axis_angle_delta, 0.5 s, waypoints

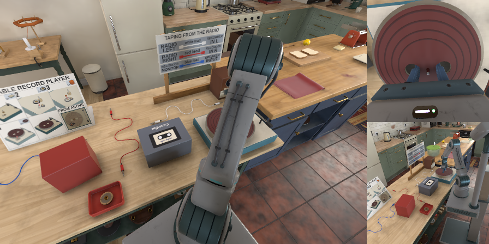R 352 -416 94, 0 -1 -100, -16 -99 1, 38. Base. Camera -10 106 735, 57 -37 -73, -55 -84 0

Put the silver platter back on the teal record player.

position: 0.0 0.0 -0.1; rotation: 0.70 0.68 0.24 0.1; gripper: 6.6
base: 0.0 0.0 0.1
